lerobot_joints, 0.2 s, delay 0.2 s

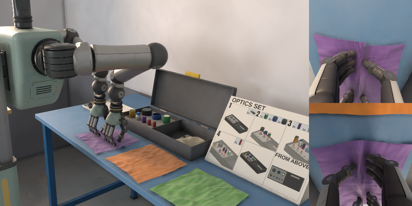R joints 92 20 -117 112 -64 -6 2, 407 -76 18, -3 1 -100, -100 5 3, 21, tips 0 -20 144, 23 20 147, 0 19 147, -23 20 147. L joints 94 18 -119 110 -62 -4 -4, 416 67 17, -4 0 -100, 100 -6 -4, 16, tips 0 15 143, 23 -19 146, 0 -19 146, -23 -18 146. Torso joints 790. Base. Camera -431 -1202 647, 66 69 -30, 72 -69 2
{"right_j1.pos": 92.1, "right_j2.pos": 20.4, "right_j3.pos": -117.4, "right_j4.pos": 112.1, "right_j5.pos": -64.1, "right_j6.pos": -6.1, "right_j7.pos": 2.4, "right_grip.pos": 17, "right_thumb_x.pos": 0.0, "right_thumb_y.pos": -20.1, "right_thumb_z.pos": 143.7, "right_index_x.pos": 23.0, "right_index_y.pos": 19.7, "right_index_z.pos": 146.5, "right_middle_x.pos": 0.0, "right_middle_y.pos": 19.1, "right_middle_z.pos": 146.7, "right_ring_x.pos": -23.0, "right_ring_y.pos": 20.2, "right_ring_z.pos": 146.6, "left_j1.pos": 93.7, "left_j2.pos": 17.7, "left_j3.pos": -119.4, "left_j4.pos": 109.7, "left_j5.pos": -61.9, "left_j6.pos": -3.9, "left_j7.pos": -3.6, "left_grip.pos": 12, "left_thumb_x.pos": 0.0, "left_thumb_y.pos": 14.6, "left_thumb_z.pos": 142.7, "left_index_x.pos": 23.0, "left_index_y.pos": -19.4, "left_index_z.pos": 145.7, "left_middle_x.pos": 0.0, "left_middle_y.pos": -18.7, "left_middle_z.pos": 145.8, "left_ring_x.pos": -23.0, "left_ring_y.pos": -18.5, "left_ring_z.pos": 145.9, "t1.pos": 790.2, "forward.pos": 0.0, "left.pos": 0.0, "turn_left.pos": 0.0}

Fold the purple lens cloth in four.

{"right_j1.pos": 91.9, "right_j2.pos": 20.3, "right_j3.pos": -117.5, "right_j4.pos": 111.8, "right_j5.pos": -64.0, "right_j6.pos": -5.8, "right_j7.pos": 2.2, "right_grip.pos": 3, "right_thumb_x.pos": 0.0, "right_thumb_y.pos": -9.2, "right_thumb_z.pos": 140.8, "right_index_x.pos": 23.0, "right_index_y.pos": 12.6, "right_index_z.pos": 144.6, "right_middle_x.pos": 0.0, "right_middle_y.pos": 12.0, "right_middle_z.pos": 144.8, "right_ring_x.pos": -23.0, "right_ring_y.pos": 13.0, "right_ring_z.pos": 144.6, "left_j1.pos": 93.5, "left_j2.pos": 17.7, "left_j3.pos": -119.6, "left_j4.pos": 109.5, "left_j5.pos": -61.8, "left_j6.pos": -4.0, "left_j7.pos": -3.7, "left_grip.pos": 4, "left_thumb_x.pos": 0.0, "left_thumb_y.pos": 8.9, "left_thumb_z.pos": 140.6, "left_index_x.pos": 23.0, "left_index_y.pos": -14.0, "left_index_z.pos": 144.6, "left_middle_x.pos": 0.0, "left_middle_y.pos": -13.3, "left_middle_z.pos": 144.8, "left_ring_x.pos": -23.0, "left_ring_y.pos": -13.3, "left_ring_z.pos": 144.9, "t1.pos": 789.7, "forward.pos": 0.1, "left.pos": 0.0, "turn_left.pos": 0.0}
